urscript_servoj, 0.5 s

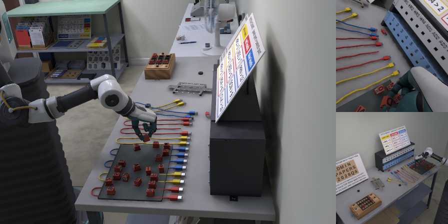R joints 18 40 88 47 -69 -13, 516 -450 917, 1 0 -100, 98 19 1, 6, tips 15 30 124, 16 60 126, 6 44 69, -10 40 61, -21 39 55. Torso joints 403. Base. Camera 386 -1479 1570, 18 86 -48, 97 -24 -7
servoj([0.3110, 0.6991, 1.5391, 0.8269, -1.2080, -0.2186])
rq_move(238)
set_thumb([0.015, 0.030, 0.124])
set_index([0.016, 0.060, 0.126])
set_middle([0.006, 0.044, 0.069])
set_ring([-0.010, 0.040, 0.061])
set_little([-0.021, 0.039, 0.055])
set_torso([0.403])
set_base([0.000, 0.000, 0.0000])

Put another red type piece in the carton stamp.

servoj([0.5279, 0.2729, 1.5384, 0.0575, -1.4362, 0.3067])
rq_move(255)
set_thumb([0.016, 0.041, 0.122])
set_index([0.017, 0.050, 0.123])
set_middle([0.006, 0.044, 0.064])
set_ring([-0.010, 0.041, 0.058])
set_little([-0.021, 0.040, 0.052])
set_base([0.000, 0.000, 0.0002])
